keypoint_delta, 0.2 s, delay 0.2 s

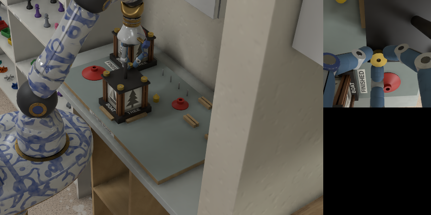R -54 1014 1526, -1 100 -6, -100 -2 -7, 16, tips 0 -15 146, 15 9 146, -14 8 146. Base. Camera 1173, 3 62 79, 100 -5 0

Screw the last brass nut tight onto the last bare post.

R499500499477499481524502518t501509496i486494493m511493494 B500500500
